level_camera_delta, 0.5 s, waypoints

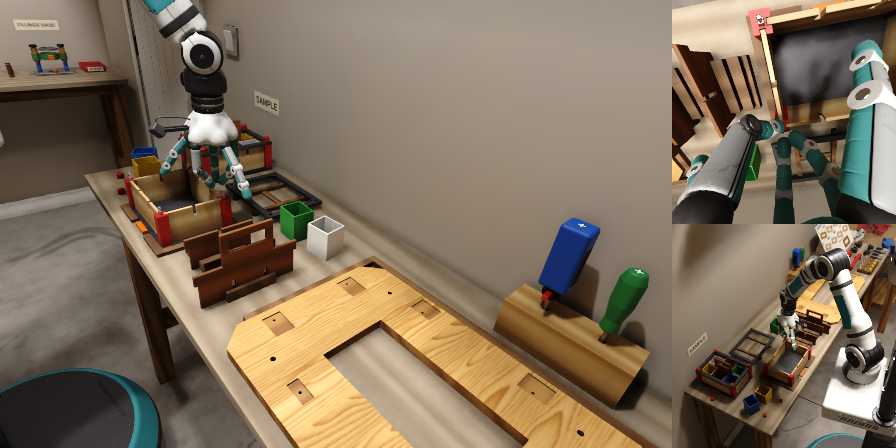R -235 358 769, -1 100 3, 39 -2 92, 11, tips 0 -13 146, 103 -33 137, 8 11 147, -8 11 147, -104 -34 136. Base. Camera 484, 3 51 86, 100 -7 0

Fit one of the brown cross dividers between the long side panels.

R526495433498422498501t500499500i509497493m501500499r499501499l491498493 B500500500
